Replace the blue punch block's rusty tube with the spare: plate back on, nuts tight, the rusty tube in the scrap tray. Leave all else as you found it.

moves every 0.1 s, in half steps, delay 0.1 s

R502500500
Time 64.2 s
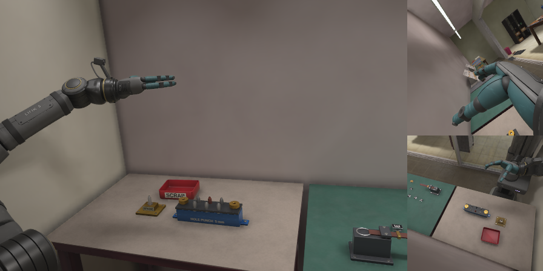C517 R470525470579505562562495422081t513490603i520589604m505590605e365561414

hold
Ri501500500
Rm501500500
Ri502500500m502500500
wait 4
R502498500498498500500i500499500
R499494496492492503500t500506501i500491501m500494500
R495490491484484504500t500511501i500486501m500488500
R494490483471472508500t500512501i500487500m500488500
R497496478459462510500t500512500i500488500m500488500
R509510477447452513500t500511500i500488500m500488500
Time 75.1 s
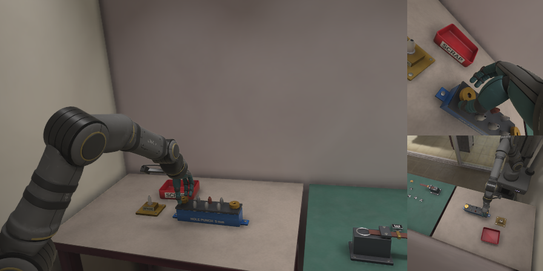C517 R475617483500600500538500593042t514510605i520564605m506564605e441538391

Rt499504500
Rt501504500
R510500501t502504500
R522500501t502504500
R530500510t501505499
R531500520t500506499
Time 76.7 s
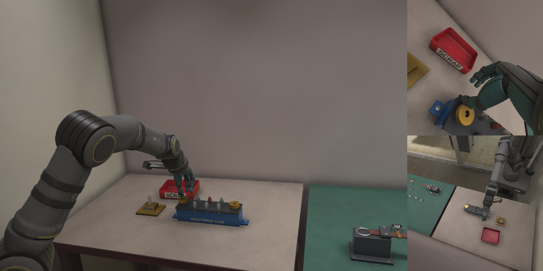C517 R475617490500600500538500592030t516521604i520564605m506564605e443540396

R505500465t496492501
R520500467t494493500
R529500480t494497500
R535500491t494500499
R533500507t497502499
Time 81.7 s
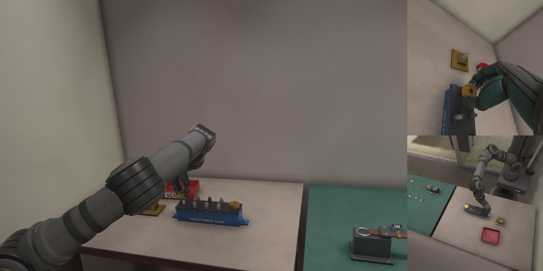C517 R474611477500600500442500582022t513521604i520556605m506555605e465560384

R478574398500588500500t500508498i500496499m500495498
R481582420498576502500t500507499m500496499
R486576445498560502500t500508498
R494556471500536502500t501510498m500495499
R498538488500518500500t501508499m500496499
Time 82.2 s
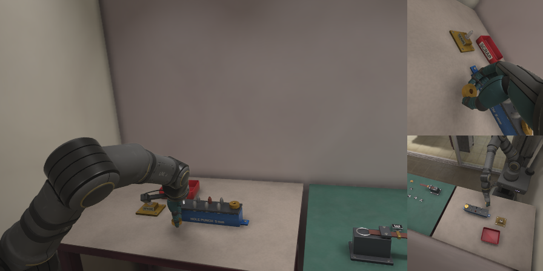C517 R471624459500600500496500600023t512520604i520556605m505555605e451545366

R499520496t500503500i500499500m500498500
R500510500t500499500i500501500m500500499
R500504502t500499500m500501500
Rt500498500i500502500m500502500
Rt500498500i500503500m500503500
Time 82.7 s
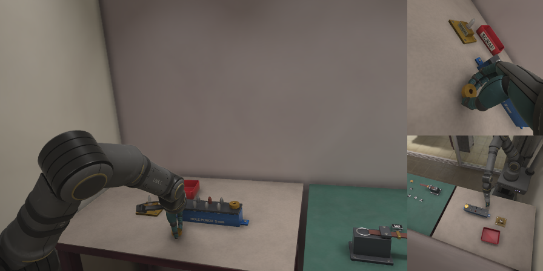C517 R470630457500600500505500600026t512518605i520557605m505556605e449543367

Rt500495500i500505500m500506500
Ri500505500m500507500
Rt500497500i500504500
hold
R500498500
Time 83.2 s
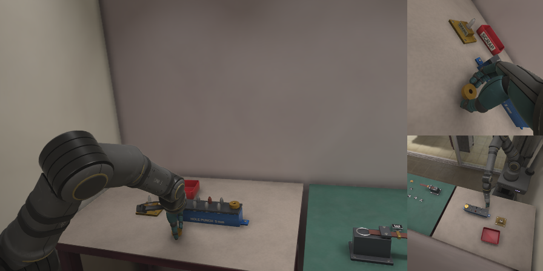C517 R470630457500600500504500600037t512514605i521563605m506564606e449543367

R500488500
R500476500500502500500t500501500i499499500m500499500
R508456503500514500500
R519440505500530500500
R546428514498554500500
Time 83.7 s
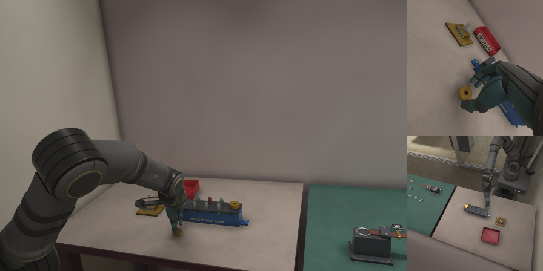C517 R471625457500600500508500600037t512514605i520563605m505564606e447542367

R571424520498574500500
R597432529500588500500
R612440533502594500500
R624452535502594498500
R628466535500596498500
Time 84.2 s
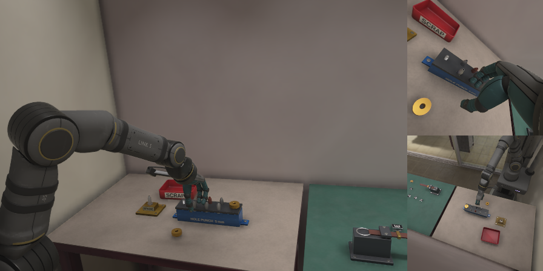C517 R488611462498600500561501580036t512515605i520563605m505564606e433533380

R622486532499596496500e548534580
R609502529497594496500
R582518521499582496500
R555526515499566496500
R527524506499540496500
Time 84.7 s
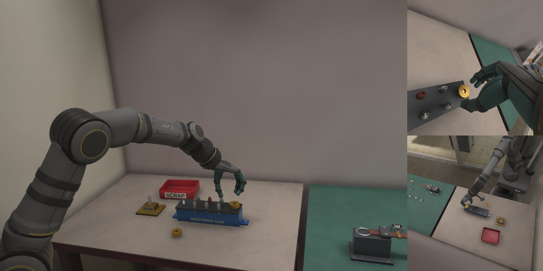C517 R510609468499600501597501526036t512515605i520563605m505564606e441539397

R510514503498520498500
R504506499
hold
hold
hold
hold
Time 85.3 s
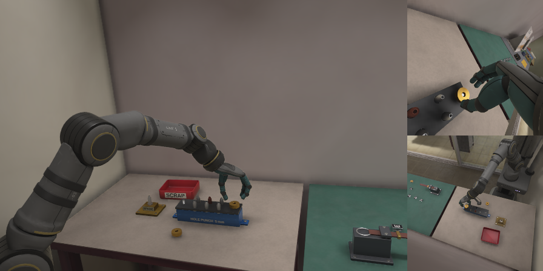C517 R513611469500600500599500513036t512515605i520563605m505564606e443542402

hold
R498502500
hold
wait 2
R500514500
R500526500
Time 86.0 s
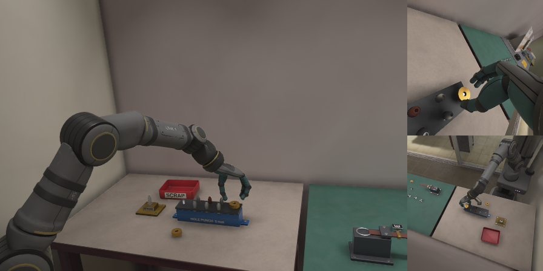C517 R513612469500600500599500513036t512515605i520563605m505564606e443542402

R500532500
R502528498t500504500i500498500m500497500
R502518498t500506500i500496500m500494500
Ri500496500
R500504500t500505500i500496500m500495500
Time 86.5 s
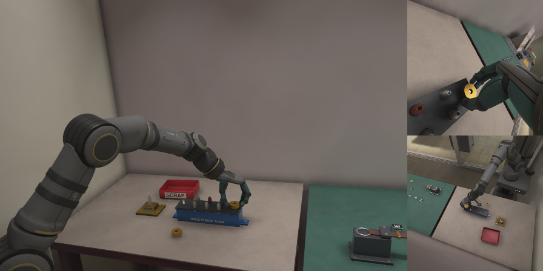C517 R513617468500600500599500513029t512518605i520561605m505560606e444543403

Rt500500499i500496500
Rt501507498i500498499m500496498
Rt502521494i499492498m499490496
Rt504532487i499487496m499485493
R500498500500496500500t504534485i498485495m499484493
R502498500500472500500t503532486m500484493
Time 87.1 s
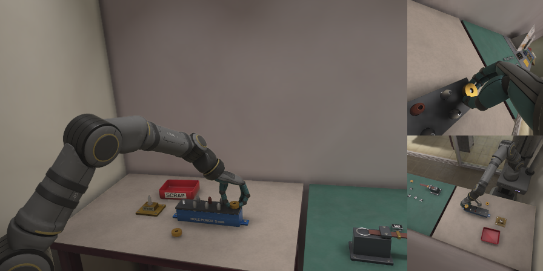C517 R512618468500600500599500513022t513522604i520557605m505556605e444543403

R502498500500444500500t503529488i498486496m500485494
R502500500500412502500t502526491i499488497m500487495
R500502500500392502500t501522492i499490497m500489496e553514418
R500502502500382500500t501518494i499492498m500491497
R500500502502380500500t501514496i499494499m500492498
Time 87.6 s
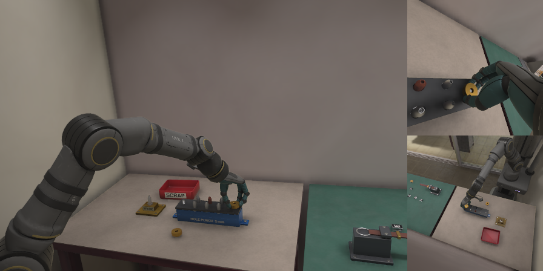C517 R512618468499600499585501553021t513523604i520557605m505556605e447543395

R502498502504390499500t501512497i499495499m500493498
R502498500504406501500t501512497
R502500500502438502500t501512497
R500500500502468502500
R500500500t501513497
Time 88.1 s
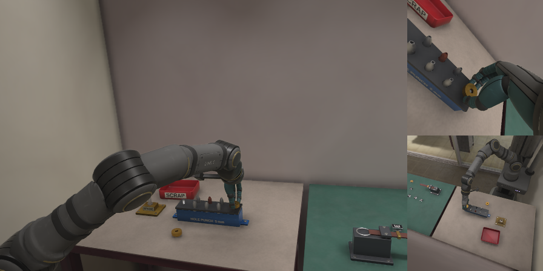C517 R513618469500600500527500596022t512522604i520557605m505556605e464557380

R500500500500498500500t501514496i499494498
Rt501515496m501492497
Rt501511497i499495499m500494498
R501500504t500504499i500498500m500498499
R501500508t500499500i500501500m499500500
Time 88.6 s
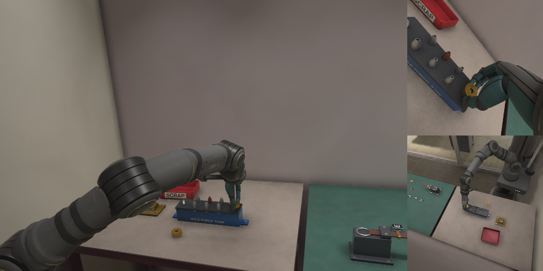C517 R513618468500600500522500598022t512522604i520557605m505556605e465559379

R502500514t500499500i500501500m500501500
R506500515t500499500i500503500m500502500
R516500516500504500500t500500499i500503500m500503500
R526500515500510500500t500499499i500506500m500507500
R531500520500514500500i500504500e505514523
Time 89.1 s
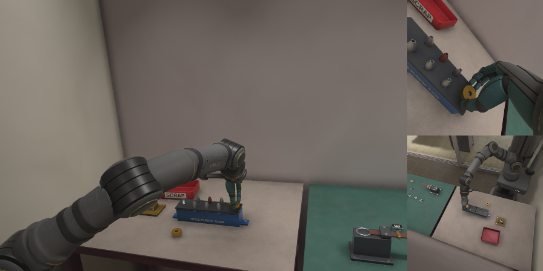C517 R514617470500600500522500597033t512514605i520560605m505558605e465560382

R528500526500516500500e506514529
R517500534500516500500t501505500m501501500
R505500536500516500500
R491500534500516500500t504506501
R480498527500518498500
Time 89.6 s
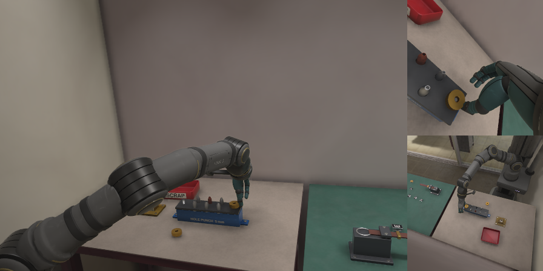C517 R519618475499600500533500595038t509513604i520564605m505564605e466562388

R472498514500518498500t506502501
R468500500500518500500t505499500
R471502484500516500500t504497500
R478502473500516500500t502495500
R489500465500516500500t500493501
